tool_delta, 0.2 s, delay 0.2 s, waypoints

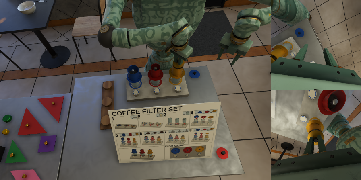R 154 644 545, 12 99 12, -69 0 72, 15. L 373 635 532, 0 100 1, 81 1 -59, 54. Base. Camera 838, -8 85 52, 100 9 0

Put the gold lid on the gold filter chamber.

R501499506500500500494 L500499499 B500500500
